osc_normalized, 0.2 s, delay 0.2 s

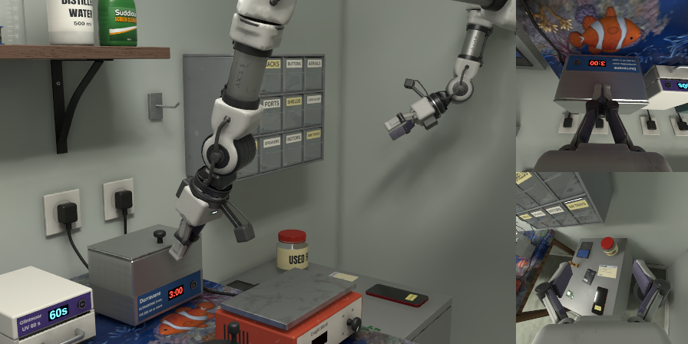R 588 -302 243, 72 43 -54, 27 -90 -35, 96. L 578 521 121, 52 2 -85, -3 100 0, 0. Camera -141 1217 447, 61 -77 -19, -79 -62 0

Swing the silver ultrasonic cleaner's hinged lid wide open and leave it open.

[0.000, 0.000, 0.000, 0.000, 0.000, 0.000, -1.00, 0.018, 0.000, 0.002, 0.000, 0.000, 0.000, 0.99]
